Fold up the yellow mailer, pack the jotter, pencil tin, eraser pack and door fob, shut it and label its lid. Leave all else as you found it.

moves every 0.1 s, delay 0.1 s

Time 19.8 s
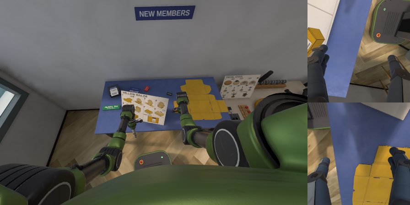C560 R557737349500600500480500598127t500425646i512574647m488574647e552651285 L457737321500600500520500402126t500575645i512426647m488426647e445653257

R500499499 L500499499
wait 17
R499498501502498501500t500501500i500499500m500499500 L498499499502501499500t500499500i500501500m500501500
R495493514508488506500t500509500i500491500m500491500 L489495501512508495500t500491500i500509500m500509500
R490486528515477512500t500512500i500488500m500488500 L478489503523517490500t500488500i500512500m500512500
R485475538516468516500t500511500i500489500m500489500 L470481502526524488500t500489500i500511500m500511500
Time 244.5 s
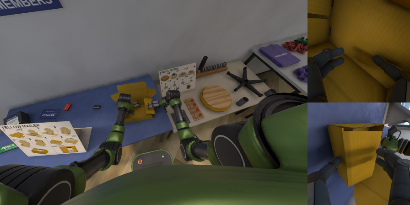C560 R495702353417556494446419477073t500455646i512544647m488544647e549655268 L460718358540587530425550456059t500538638i512462639m488462639e445651263

R491505496501501497500t500506500i500495500m500495500 Lt500511501
R491505496501501497500i500496499m500496499 Lt500511501
R491505496502501498500
Lt500512501
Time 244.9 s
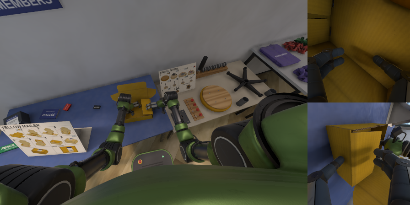C560 R492704352420559496443421476063t500460646i512539646m488539646e549655267 L460718358540587530425550456060t500539638i512462639m488462639e445651263

hold
Rt500501500
R498501499
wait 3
R498503498499500501500
R497506497499500503500
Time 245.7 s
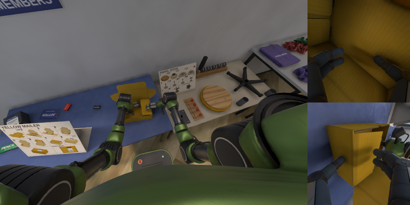C560 R492704352420560497443422475061t500461645i512539646m488539646e549655266 L460718358540587530425550456061t500540638i512462639m488462639e445651264

R497508497499500504500
R497509496499500505500 Lt500510502
R497509497499501505500 Lt500509502
R497510496
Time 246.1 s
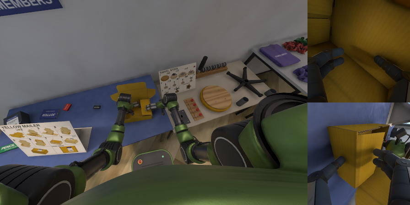C560 R492707352418557497446420476061t500461645i512539646m488539646e549655266 L460717358540587530425550456062t500541638i512462639m488462639e445651264

R495509497500502497500 Lt500508502
R494508497501502490500
R493506498502503484500
R493507498502503481500i500498500 Lt500508501i500498500
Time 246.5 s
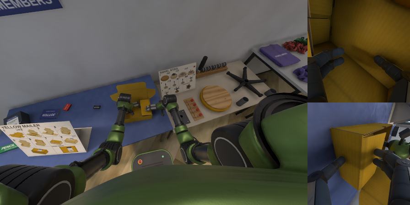C560 R491709351421562499440423477062t500461645i512541646m488539646e548655265 L460718358540587530425549456060t500540638i512464639m488462639e444651264

R494506499503504479500t500499500i500496500
R495506500503504478500 Li500495500
R497504501504504477500t500501500i500498500m500499499 Li500495501
R498503501504504478500 Li500499500
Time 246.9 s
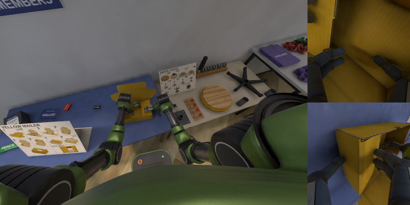C560 R490712351440580505422442478062t500460645i512539646m488539646e547655267 L460718358540587530425550456061t500540638i512462639m488462639e445651264

R499503500504504478500
R499504501503504478500 Li500501500
R499504501503504478500 Lt500508501
R499505501503504478500
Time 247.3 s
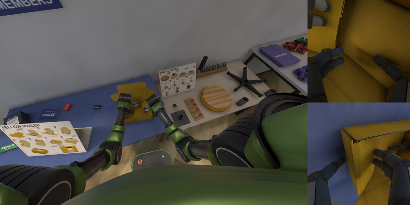C560 R491713352464593511408467480060t500461645i512539646m488538645e542654271 L460718358540587530425550456062t500540638i512461639m488462639e445651264

R500505500503504478500
R500506500503503480500
R501511500502502486500
R502515500501501494500
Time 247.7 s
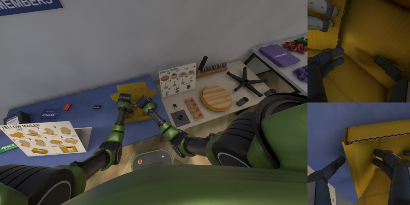C560 R491715352487598515402489483060t500461645i512539645m488538645e537653275 L460718358540587530425550456061t500540638i512462639m488462639e445651264

R504513500503500502500
R505508500506499506500 Lt500508502
R505505499508498508500
R505503500509498509500
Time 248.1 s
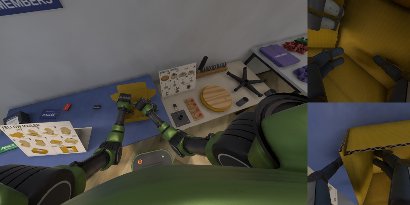C560 R492719352488597520402491483061t500461645i512540645m488538645e539654272 L460718358540587530425550456061t500540638i512462639m488462639e445651264

R503502500509499508500
R502500500509499506500
R501499500509499504500t500501499i500497499 Lt500507501
R501499500509499504500t500502499m500499499
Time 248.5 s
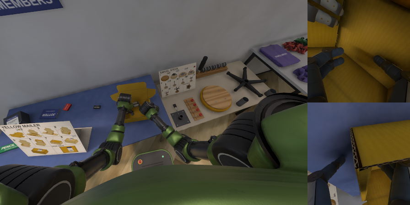C560 R493720353479593529403485481061t500461645i512540646m488538645e543655268 L460718358540587530425550456061t500540638i512462639m488462639e445651264

R501498500506497507500t500502499i500496499m500498499
R502498500503496511500t500503499i500495499m500498499
R502497500501495513500t500503499i500494499m500497499
R502498500500494513500t500504499i500494499m500497499
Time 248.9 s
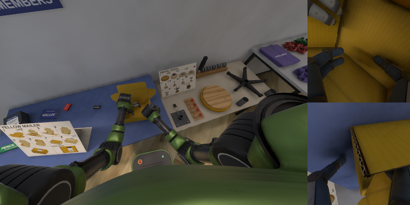C560 R493719353469588536406476475057t500464644i512540645m488536644e549655262 L460718358540587530425550456061t500539638i512462639m488462639e445651264

R502498500499494513500t500504499i500493499m500497499
R502499500499494513500t500504499i500493498m500497499
R502499500498494514500t500503499i500493498m500497499
R501499499498494512500t500503498i500493498m500497499
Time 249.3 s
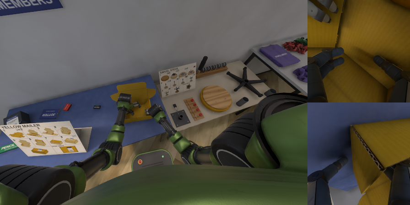C560 R493718353452582532413461469049t500469643i512536644m488533643e552655258 L460718358540587530425550456061t500539638i512462639m488462639e445651264

R501500499499498503500t500503498m500497499
R500501499501503492500t500503498i500493498m500497499
R500501500502507485500t500503498i500493497m500496498
R500501500503507484500t500503498i500493497
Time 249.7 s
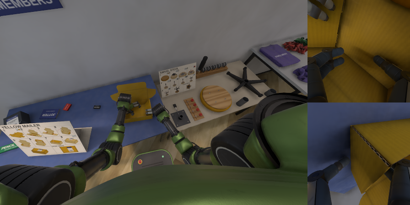C560 R493718353451582531414460469043t500473640i512533642m488530642e551655259 L460718358540587530425550456061t500540638i512462639m488462639e445651264

R500501500502505488500t500503498m500497498
Rt500503498i500495498m500497498
Rt500503497i500495497m500497497
Rt500503497i500495497m500497497
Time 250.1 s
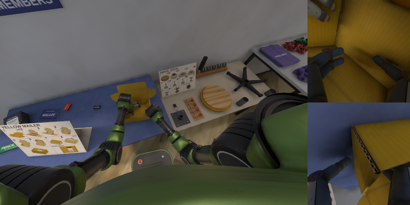C560 R493719353464586535408473473035t500476638i512529640m488527639e549655261 L460718358540587530425550456061t500539638i512462639m488462639e445651264

Rt500503497i500495497m500497497
Rt500510489i500482486m500485487
Rt500513485m500485487
Rt500514486i500481488m500483489 Lt500508502
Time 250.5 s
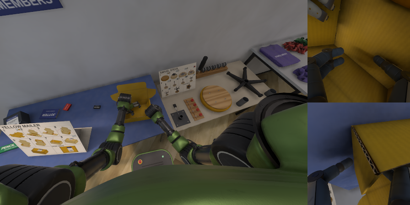C560 R493719353464587535408473473026t500481633i512525636m488523635e549655261 L460718358540587530425550456061t500539638i512462639m488462639e445651264

R502499499t500514491i500481492m500484494
Rt500513494i500484494m500486496 Lt500510502
R500499498499501499500t500506498i500493498m500494499 Lt500511502
R497500498497502496500t500500499i500501499m500501499
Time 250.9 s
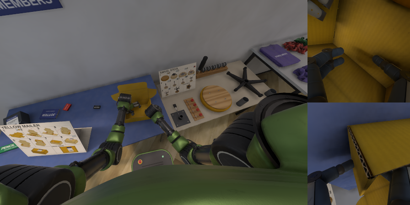C560 R493719353464587535408473473017t500484628i512519632m488517631e549655261 L460718358540587530425550456059t500538638i512462639m488462639e445651263

R494500497495503494500t500499499i500503499m500503499 Lt500511501
R492501497494503493500t500502499i500499499m500499499
R493500497494503493500t500502498i500500499m500500499 Lt500511501
R495500498494502493500t500501498i500501499m500501499
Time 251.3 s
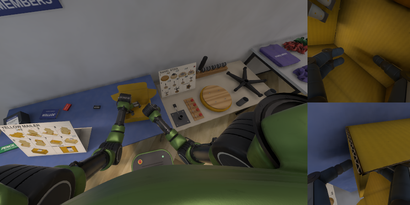C560 R492719352472591531405478478022t500481628i512521632m488519630e545655266 L460718358540587530425550456061t500539638i512462639m488462639e445651264

R497500499496501494500t500502498m500502499
R499500500498501496500t500499501i500499499m500501501
R500500500499501497500t500504499i500494498m500496500
R502500500500501498500t500510495i500489496m500491497
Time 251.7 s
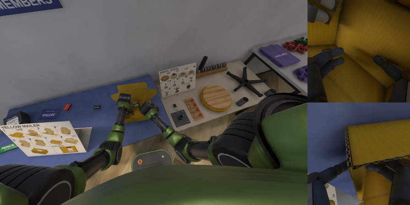C560 R492719352479594528403484481026t500479628i512522631m488520630e542655268 L460718358540587530425550456061t500540638i512462639m488462639e445651264

R503501500500501498500t500516491i500486494m500487495
R503500500i500489495
R503500500t500514492i500489495m500489495
R504500500t500514492i500488495
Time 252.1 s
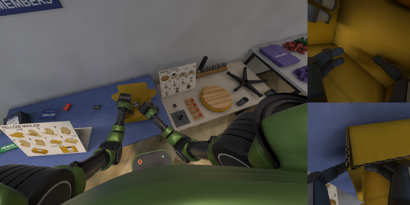C560 R492720352481594528403485482019t500482627i512519630m488517629e542654269 L460718358540587530425550456061t500540638i512462639m488462639e445651264

R504500500
R504500500500500499500m500488495
R504501500499500499500 Lt500510501
hold
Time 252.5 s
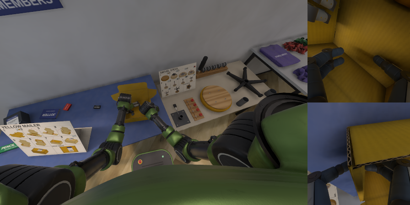C560 R493719352480594528403485482019t500483627i512519630m488518630e543655269 L461718358540587530425550456061t500539638i512462639m488462639e445651264

R504501500501500500500
R504501500505499501500
R504500500508499502500
R504500500509499503500 Lt500511501
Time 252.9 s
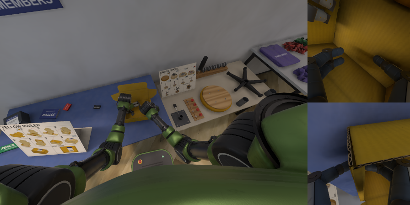C560 R493719353479593529403484481019t500483627i512519630m488518630e543655268 L461718358540586530425550456060t500539638i512462639m488462639e445651264

R504499500507499505500
R504498500504497509500t500512493m500487493 L500505498
R504497500502495511500
R504496500501494513500 Lt500512501
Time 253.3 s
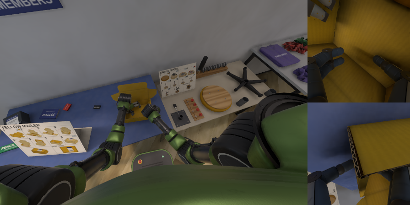C560 R493719353470589535405477477017t500485627i512520630m488518631e548655262 L461718358541586530426550456060t500538638i512462639m488462639e445651264

R504496499500494513500
R503496499500494514500t500510494i500486494m500486492
R503496499499494514500
R503496499499494513500 Lt500513501
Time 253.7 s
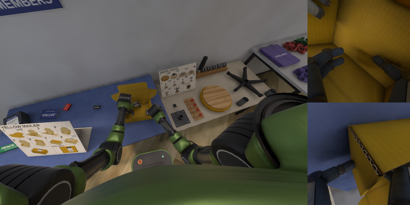C560 R493719353454583532412463470015t500486626i512519631m488517631e551655258 L461718358540586530426550456060t500538638i512462639m488462639e445651263

R502497500500497506500
R501498500501502496500
R501498500502506488500t500510496i500487493m500485490 Lt500513501
R500499499503507484500 Lt500514501
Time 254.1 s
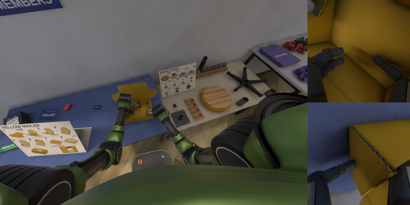C560 R493719352451582531414460469012t500487625i512516631m488515631e551655258 L461718358540587530426550456060t500539638i512462639m488462639e445651263

R501498499503506487500t500510495
Ri500489495m500486491
Rt500511494 Lt500514502
R501499500
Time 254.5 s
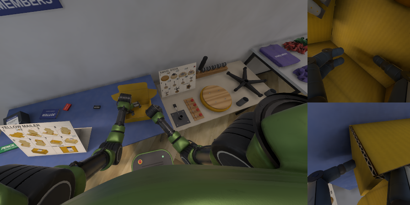C560 R494719353465586536407473474010t500487626i512514630m488513630e550655260 L461718358541586530426550456060t500539638i512462639m488462639e445651263

hold
hold
L500497499t500514501
L502488499500500500500
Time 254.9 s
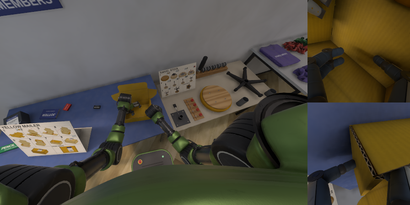C560 R494719353465586536407473474009t500488627i512514630m488513629e549655260 L461718358540586530426550456061t500539638i512462639m488462639e445651264

L504481500
L509476502501501500500t500496496i500504494m500504494
L523476506502507498500t500480491i500512491m500512491
L539477511504514497500t500479492i500512493m500511493
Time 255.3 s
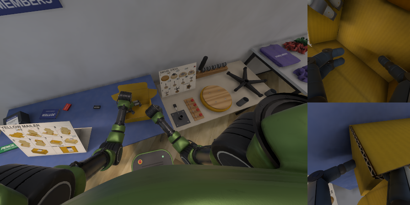C560 R494719352465587536407473474009t500488627i512513629m488513629e550655260 L464710358541586529425550458059t500543636i512467634m488467634e446651263

L550478515506519496500t500483494i500510496m500510496
L554478516507520495500t500488497i500510499m500511499
L555479515507520495500t500491499i500512500m500512500
R500499499i500492497m500487491 L554479513508519495500t500489500i500505500m500505500
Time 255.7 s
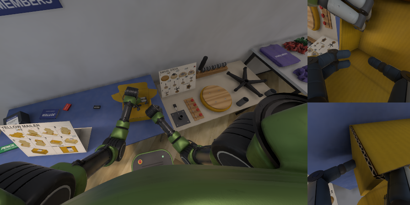C560 R494719352465587536407473474008t500488627i512513629m488512629e550655260 L483702364552582525420557480027t500524630i512480631m488480631e450649269

L546483509507515496500t500495500i500505500m500505500
L535487505505510498500t500495500i500503500
L521493502503505499500t500498499i500503499m500503499
Lt500494497i500505498m500505498
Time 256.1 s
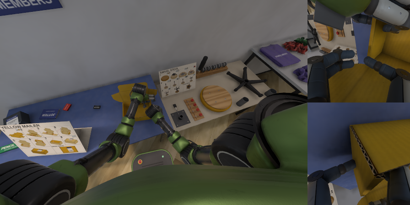C560 R494719352465586536407473474008t500488627i512513629m488512629e550655260 L497697367558578522420560496016t500517630i512485631m488485631e454647273

Rt500512494i500491497m500486491 Lt500498499i500502499m500502499
Lt500499501i500500501m500499501
Lm500498501
Lt500501501
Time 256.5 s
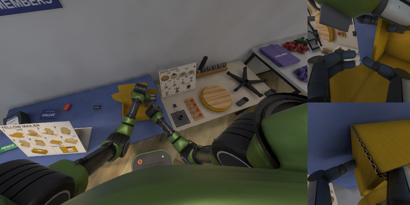C560 R494719352465587536407473474005t500489627i512511629m488511628e550655260 L498697367558578522420560497012t500515629i512486631m488486630e454647273

Li500499500
L500500499
Rt500508496i500495499m500489492 L500507499500501500500
Rt500506497i500496499m500490493 L501513499500502500500
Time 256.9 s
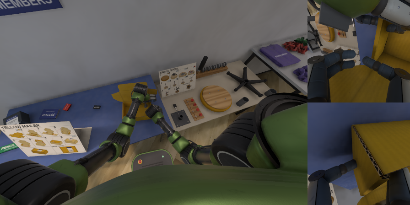C560 R494719352465586536407473474005t500489626i512511630m488510628e550655260 L498698367558578522420560497014t500516630i512485631m488485631e454647273

R500500499t500506499i500497500m500490494 L501516499
R500502499t500505498m500491494 L500514499
R500503499t500505498 L500512499
R500503499i500497499 L499511499
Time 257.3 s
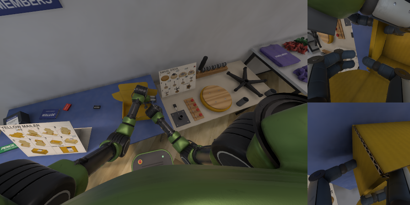C560 R494720352465586536407473474005t500489627i512511631m488511629e550655260 L498703367559578521420560498012t500514628i512485631m488485631e454647273

R500504499t500504499m500492494 L500513498
R500505499 L500515498
L501517498t500507505
Rt500503500 L501518498t500511508
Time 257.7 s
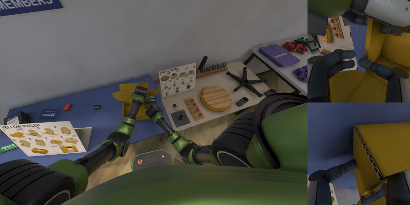C560 R494720353465586536407473474005t500489627i512511631m488510629e549655261 L498706368559578521420560499004t500506622i512485631m488485631e454647274

L501516497t500515510
Lt500518512
R498504499 Lt500521513
Lt500523514
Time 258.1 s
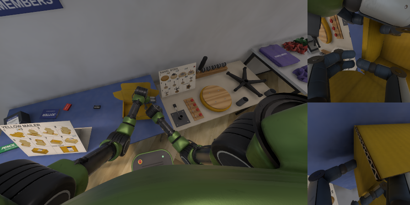C560 R494720354465586536407473474005t500489627i512511631m488510629e549655261 L497707369558578522420560499002t500504621i512485631m488485631e454647275

Lt500526515
Lt500529516
Lt500531516
L500512497t500533516
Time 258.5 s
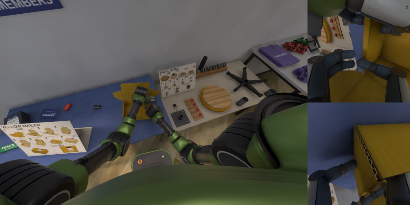C560 R494720354465586536407473474005t500489627i512511631m488510629e549656262 L498706369558578522420560499003t500505622i512485631m488485631e454647275

L500503496t500534515
Rt500502500i500498499m500494496 L499492495t500535515
Rt500501500i500499500m500498499 L499483495t500533512
Rt500499500i500501500m500500499 L498479495
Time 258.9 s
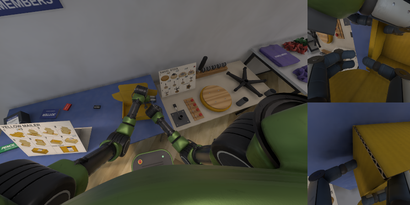C560 R494720353465586536407473474005t500490626i512512631m488512629e549655261 L498701368558579521420560498021t500523633i512485631m488485631e454647274

Rt500497501i500502500m500501500 L498483495t500519505
Rt500496501i500503500m500502500 Lt500508502
Rt500495501i500504500m500503500 Lt500483496
Rt500489502i500509500m500510501 Lt500477493
